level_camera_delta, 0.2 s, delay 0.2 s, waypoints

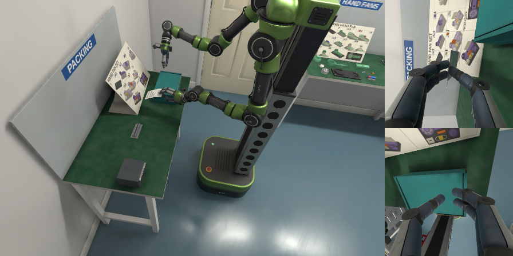R -121 916 1291, -5 98 -20, 11 21 97, 14, tips 0 -16 145, 12 14 146, -12 15 146. L -112 919 1006, -93 8 37, 8 100 -1, 0, tips 0 6 144, 12 -6 146, -12 -7 146. Base. Camera 1083, 6 78 63, 100 -8 0

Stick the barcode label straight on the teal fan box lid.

R501500500500500500501t500500500i500500500m500499499 L530490620500501500500t500492496i500508496m500506497 B501501500
